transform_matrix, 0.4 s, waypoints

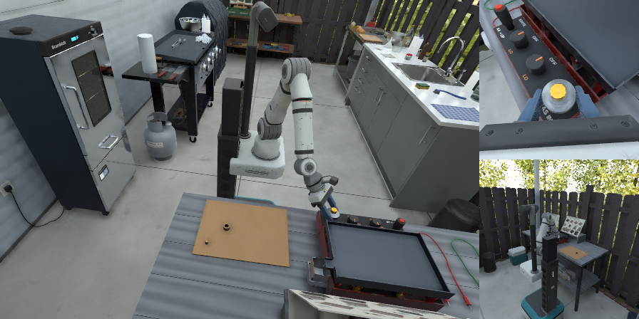R 318 -480 952, 61 -37 -71, -52 -85 -1, 51. Base. Camera -45 -1158 1726, -3 78 -63, 99 9 7
matrix: 0.600 -0.523 0.605 0.318 -0.373 -0.853 -0.367 -0.480 0.708 -0.005 -0.707 0.952; gripper: 0.051
base: 0.000 0.000 0.000

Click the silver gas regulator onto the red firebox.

matrix: 0.600 -0.523 0.605 0.318 -0.374 -0.852 -0.366 -0.480 0.707 -0.007 -0.707 0.944; gripper: 0.041
